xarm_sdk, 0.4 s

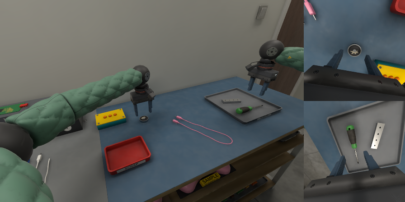R 552 -609 131, 0 0 -100, 98 -18 0, 56. L 823 -65 57, 0 0 -100, 15 99 0, 66. Base. Camera 267 210 487, 74 -44 -51, -53 -85 -4
right.set_servo_cartesian([552.3, -608.9, 131.0, -179.7, -0.2, 79.6])
right.set_gripper_position(431)
left.set_servo_cartesian([823.3, -64.8, 57.0, -180.0, 0.3, 171.2])
left.set_gripper_position(512)
base.move(0.0, 0.0, 0.0)

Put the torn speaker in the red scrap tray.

left.set_servo_cartesian([822.9, -63.9, 33.1, -179.9, 0.3, 171.2])
